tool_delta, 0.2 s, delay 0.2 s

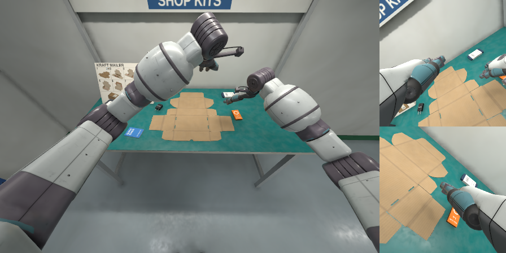R 286 518 574, 5 96 -26, -11 26 96, 32, tips 73 128 91, 37 172 127, 6 189 126. L 75 318 544, 0 100 0, 0 0 -100, 35, tips 72 -128 92, 37 -177 120, 6 -189 126. Base. Head 0 48. Camera 1450, 0 74 67, 100 0 0

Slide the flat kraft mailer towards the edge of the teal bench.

R537506487504500493501t500501500i500502497 L500500500500500500501t501500501i500500500m500500500 B500500500 E499500
